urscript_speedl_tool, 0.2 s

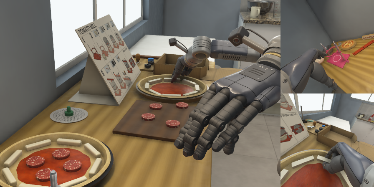R 146 437 1369, -41 90 17, 14 -12 98, 5, tips 16 33 123, 16 63 125, 6 44 73, -10 40 65, -21 39 59. L 102 237 431, -37 91 -17, 69 39 61, 96, tips 15 12 123, 21 -106 124, 4 -106 125, -13 -107 122, -28 -104 102. Base. Camera 1322, 1 35 94, 100 -2 0

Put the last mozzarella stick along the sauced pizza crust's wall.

speedl(in_tool([0.001, -0.001, -0.001, 0.00, 0.00, 0.00]), a=5) # right
rq_move(218) # right
set_thumb([0.000, -0.008, -0.001]) # right
set_index([0.000, 0.007, -0.002]) # right
set_middle([0.000, 0.000, 0.000]) # right
set_ring([0.000, 0.000, 0.000]) # right
set_little([0.000, 0.000, 0.000]) # right
speedl(in_tool([0.000, 0.000, 0.000, 0.00, 0.00, 0.00]), a=5) # left
rq_move(0) # left
set_thumb([0.000, 0.000, 0.000]) # left
set_index([0.000, 0.000, 0.000]) # left
set_middle([0.000, 0.000, 0.000]) # left
set_ring([0.000, 0.000, 0.000]) # left
set_little([0.000, 0.000, 0.000]) # left
set_base([0.000, 0.000, 0.00])
